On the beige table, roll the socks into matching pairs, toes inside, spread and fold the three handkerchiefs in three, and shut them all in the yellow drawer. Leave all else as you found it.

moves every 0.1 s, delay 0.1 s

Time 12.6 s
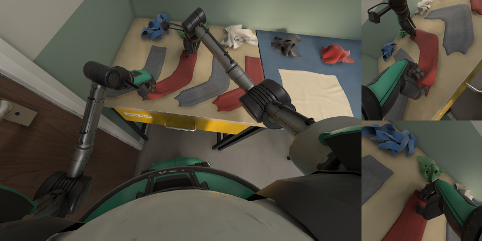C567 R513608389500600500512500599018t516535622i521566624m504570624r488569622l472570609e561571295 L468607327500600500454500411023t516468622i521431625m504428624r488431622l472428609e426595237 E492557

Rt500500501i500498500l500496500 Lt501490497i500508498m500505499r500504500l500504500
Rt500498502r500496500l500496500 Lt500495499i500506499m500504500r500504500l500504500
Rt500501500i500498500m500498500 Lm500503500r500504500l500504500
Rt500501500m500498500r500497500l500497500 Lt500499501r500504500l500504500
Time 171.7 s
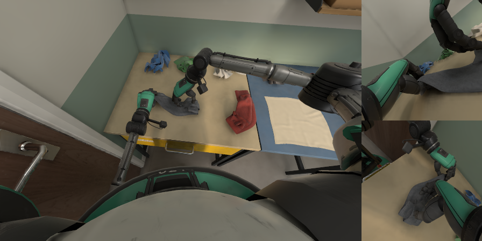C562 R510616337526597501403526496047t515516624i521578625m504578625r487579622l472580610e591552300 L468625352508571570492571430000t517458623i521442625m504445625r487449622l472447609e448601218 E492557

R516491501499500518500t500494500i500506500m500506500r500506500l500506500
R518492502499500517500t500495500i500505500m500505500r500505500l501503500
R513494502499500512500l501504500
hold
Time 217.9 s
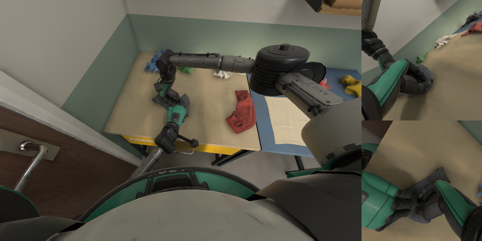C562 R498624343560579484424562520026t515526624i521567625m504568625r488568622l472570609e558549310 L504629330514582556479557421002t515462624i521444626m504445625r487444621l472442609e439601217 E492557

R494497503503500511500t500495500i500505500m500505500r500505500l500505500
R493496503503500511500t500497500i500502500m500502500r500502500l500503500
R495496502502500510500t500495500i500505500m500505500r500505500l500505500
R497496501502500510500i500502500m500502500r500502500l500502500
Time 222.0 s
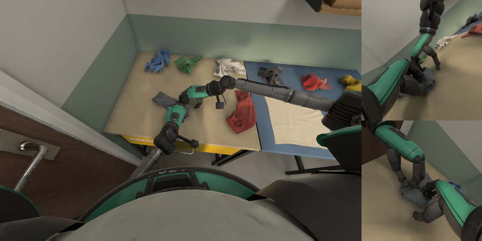C562 R514629342480598504404480518055t515513624i521583625m504583625r488581622l472582609e606558286 L504626328514582556479557421002t515462624i521445626m504445625r487444621l472442609e438601217 E492557

R498500500501500502500i500495500m500495500r500495500l500494500 L499493495
R498500500500500502500t500504500i500495500m500495500r500496500 L499495495
R498500500500500502500t500504500i500495500r500495500l500495500 L499495495
R498501500500500502500t500504500i500495500m500496500r500495500 L499496495500499500500
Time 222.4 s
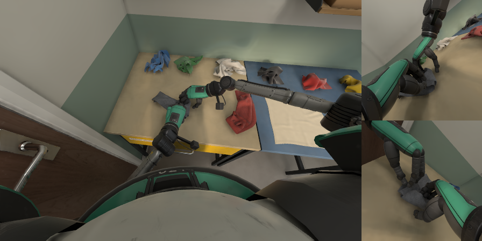C562 R513629342477597504404477518045t515517624i521577625m504578625r488575622l472576609e606559285 L504624326514582556479557421001t515461624i521445626m504445625r487444621l472442609e436600215 E492557

R498501500500500502500t500504500i500495500m500493500r500494500l500495500 L499496495
R498500500500500502500t500504500i500495500m500496500 L499497495
R499500500501500502500t500504500i500495500m500494500r500494500l500495500 L498497495
R499500500501500502500t500504500i500495500 L497497495500499500500
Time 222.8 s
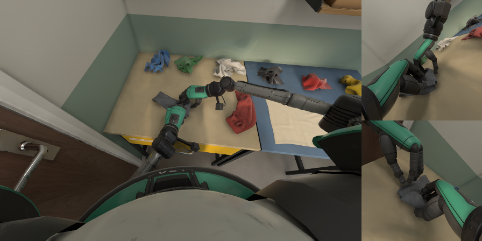C562 R512629342474596505405474518035t515522624i521572625m504573625r488569622l472571609e605560285 L503622324514582556480557421001t515461624i521445626m504445625r487444621l472442609e436600213 E492557

R498500500500500502500t500504500i500495500m500493500r500495500l500495500 L497497495
R498500501500500502500t500504500i500494500m500496500 L498498494
R498500501t500504500i500494500m500495500r500495500l501495500 L497498494
R498501500500500502500t500505500i500494500m500495500 L497498495500499500500
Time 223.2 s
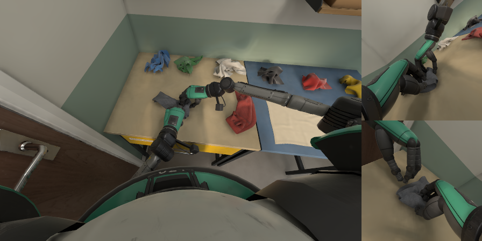C562 R511629343471596506406471518026t515526624i521567626m504567625r488564622l472566609e605561284 L502621322514582556481557420001t515461624i521445626m504445625r487444621l472442609e436599211 E492557

R498500500500500502500t500505500i500493500m500493500r500494500l500495500 L497498495
R499501500501500502500t500505500i500493500l500496500 L497499495
R498500501501500502500t500506500i500492499m501494500r500494499l500496500 L497499495500499500500
R498501501500500502500t500506500i500491499m501494500r500493499l500495500 L496499495
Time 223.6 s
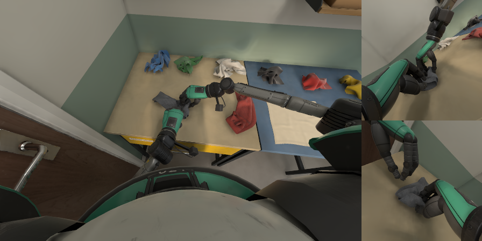C562 R511628343468595506407468518017t515530625i521561627m503562626r487558622l472560609e605562283 L501621320513582556481557420001t515461624i521445626m504445625r487444621l472442609e435599208 E492557

R498501500500500502500t500507499i500491499m500493499 L497499494
Rt499504499i500491499m500493499r500495500l500495500
R499501500i499496499m500492499r500495500l500495500 L499500499
Rt500508498i499493498m500497499l500495500
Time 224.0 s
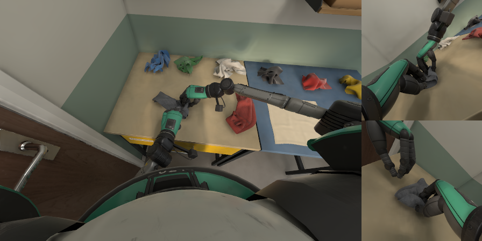C562 R510628343466594506408466518013t515530626i522557627m504558627r487552622l472555609e605563283 L500620318513582556482558420001t515461624i521445626m504445625r487444621l472442609e434598206 E492557

Rt501516496i499490497m500496498
Rt501522493i499486495m500495496
Rt502524492i499486494m501493496
Ri498486495l500499500
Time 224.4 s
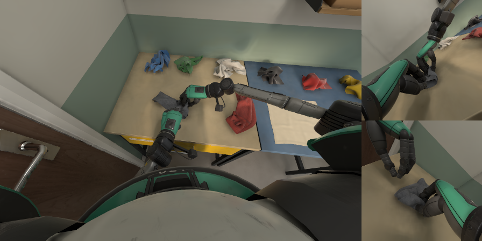C562 R510628343466594506408466518009t515532625i522555627m503558626r487550622l472551609e605563283 L500620318513582556482557420001t515461624i521445626m504445625r487444621l472442609e434598206 E492557

R499499500500500498500
R496494499499501495500
R493490499498501493500
R492489500498501492500m500494498
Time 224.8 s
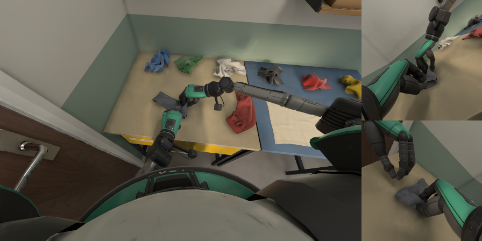C562 R509627343470595506407470519007t515534625i520556627m504557625r487550622l472550609e605562284 L500620318513582556482557420001t515461624i521445626m504445625r487444621l472442609e434598206 E492557

R491488500498501492500e496483515
R491488500498502492500
R490488500498502490500r500498499
R489490500497503488500
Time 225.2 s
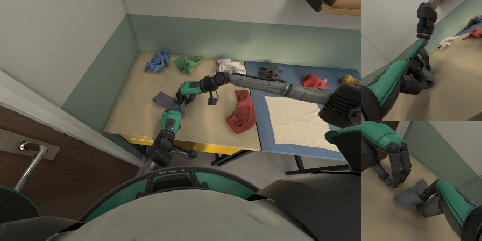C562 R506622343481598504404481521007t515534625i520555627m504556626r487550622l472550609e603555290 L500620318513582556482557420001t515461624i521445626m504445625r487444621l472442609e434598206 E492557

R488490501497503486500i500486495
R487491501497503486500
R486491501497503485500
R485491501496503485500
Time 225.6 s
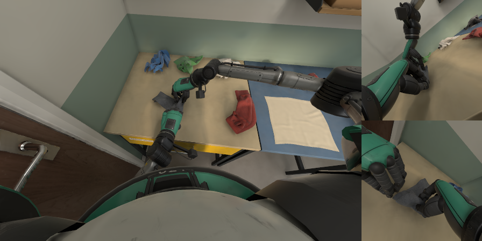C562 R502619343500600500403500526007t515533625i522554627m504556626r487550622l472550609e597551297 L500620318513582556482557420001t515461624i521445626m504445625r487444621l472442609e434598206 E492557

R488493501497503488500
R494496500
hold
R500499499
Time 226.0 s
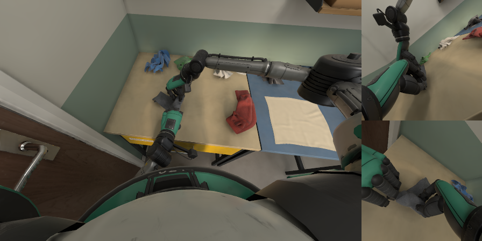C562 R499617343514599496405514529007t515533625i522554627m504556626r487549622l472550609e589549302 L500620318513582556482557420001t515461624i521445626m504445625r487444621l472442609e435598206 E492557

hold
hold
hold
R499499500
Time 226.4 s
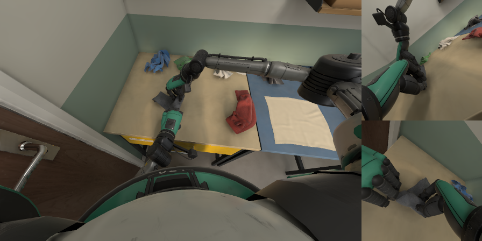C562 R498616343513599496405514529007t515533625i522554627m504556626r487549622l472550609e589549302 L500620318513582556482557420001t515461624i521445626m504445625r487444621l472442609e434598206 E492557

hold
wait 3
R495500501499501496500
R490501502497503492500
R487502503497503490500e474494513
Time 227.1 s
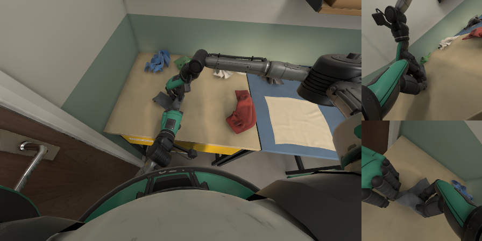C562 R498616343515599496406515529007t515533625i522554627m504556626r487549622l472550609e588548303 L500620318513582556482557420001t515461624i521445626m504445625r487444621l472442609e434598206 E492557

R488503503497503491500
R488502503497503491500
R489502503497503490500
R489503504497503490500m500495498r501498500
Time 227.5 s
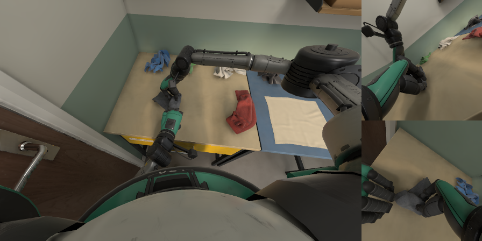C562 R493617344527596490410529532007t515533625i522554627m504556626r487549622l472550609e577547308 L500620318513582556482557420001t515461624i521445626m504445625r487444621l472442609e434598206 E492557

R489504504496504490500
R489505503496504489500
R490506504496503489500
R490507504496503489500l500499500
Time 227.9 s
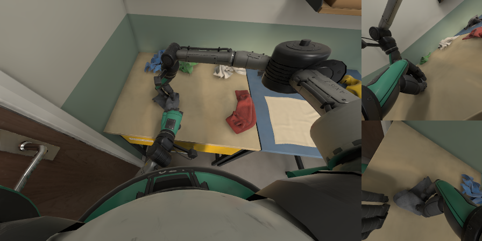C562 R489619345540590483417544534006t515533625i522554627m504555625r487549623l472550609e564546311 L500620318513582556482557420001t515461624i521445626m504445625r487444621l472442609e434598206 E492557

R490507504496503489500
R490507504496503489500
R491507504496502489500
R491508505496502489500
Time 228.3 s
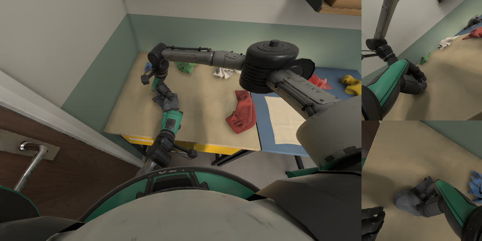C562 R486621346552581475426558534006t515533625i522554627m504555625r487549623l472549609e549547310 L500620318513582556482557420001t515461624i521445626m504445625r487444621l472442609e434598206 E492557

R491508504496502490500
R494506502497501493500
hold
hold
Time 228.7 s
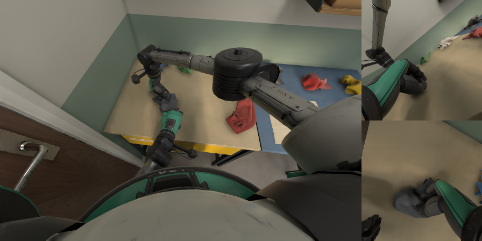C562 R483624347562572469436569532006t515533625i522554627m504555625r487549623l472549609e532549306 L500620318513582556482557420001t515461624i521445626m504445625r487444621l472442609e434598206 E492557

hold
hold
hold
hold
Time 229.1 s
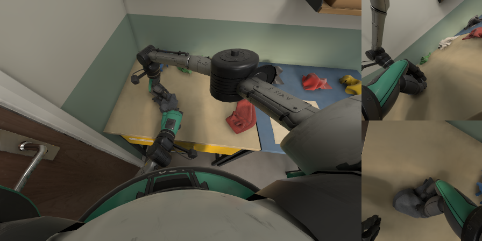C562 R483624347562572469436570532006t515533625i522554627m504555625r487549623l472549609e531549306 L500620318513582556482557420001t515461624i521445626m504445625r487444621l472442609e434598206 E492557

L488499518500499500500
L477499534500498500500e487504529
L475499538500497500500
L481499529
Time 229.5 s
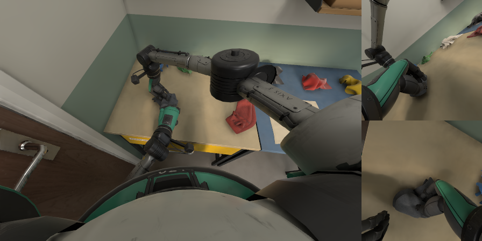C562 R483624347562572469436570532006t515533625i522554627m504555625r487549623l472549609e531549306 L495620324512582556483558420001t515461624i521445626m504445625r487444621l472442609e432599212 E492557

L489501517500499500500
L495503508
L499508504
L499511503
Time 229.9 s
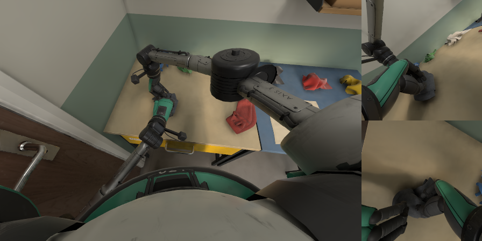C562 R483624347562572469436570532006t515533625i522554627m504555625r487549623l472549609e532549306 L490621332511582556485557420001t515461624i521445626m504445625r487444621l472442609e430599218 E492557

L499516502
L500517501
L500512500
Rr500498499 Lt500501500r500501500
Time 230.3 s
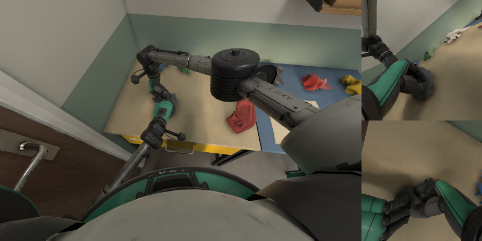C562 R483624347562572469436570532006t515533625i522554627m504555625r487549623l472549609e532549306 L490626334511582557485558420001t515461624i521445626m504445625r487444621l472442609e432600217 E492557

hold
hold
hold
R500499500501500502500
R500499500502500504500t501519494i498489496r500500499l500502500 Lt500502500
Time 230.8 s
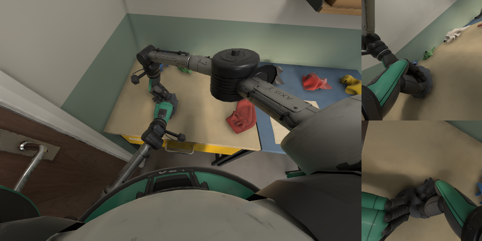C562 R483624347562572469436570532006t516533625i522554627m504555625r487548622l472549609e532549306 L489627334511582557485558420001t515461624i521445626m504445625r487444621l472442609e432600217 E492557

R501499500503501506500t500510497i499498498m500501499r500506500l500506500e521504506 Lr501500500
R500500500502501506500t500505499i499502499m500502500r500507500l500508500
R500500500502500506500t500498499i500509499m500508500r501510500l500514501
R499500500502500505500t500502500i500503499m500502500l500507500 Lt501501501
